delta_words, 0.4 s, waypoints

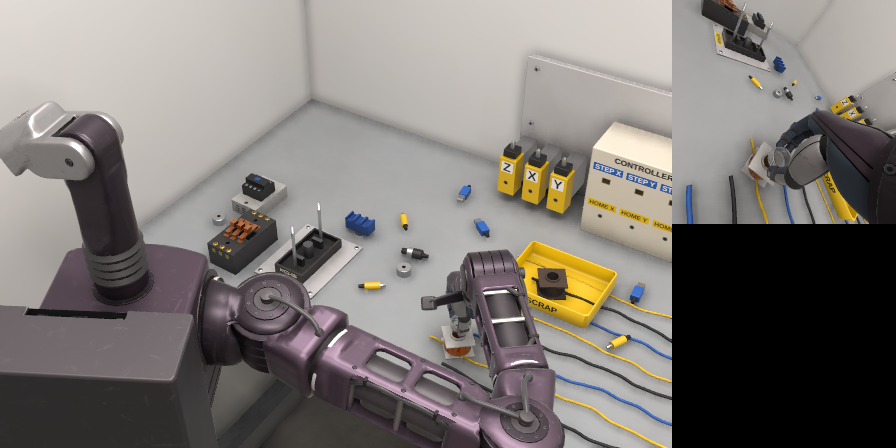R 141 983 968, 0 100 0, -9 0 100, 24, tips 13 21 104, 18 57 105, 4 58 105, -11 51 102, -23 53 91. Base. Camera 1042, -3 63 77, 100 4 0

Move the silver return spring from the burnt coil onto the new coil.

R left 2 down 17 away 1 close 15t501512497i500493498m499496499r500500500l500500500
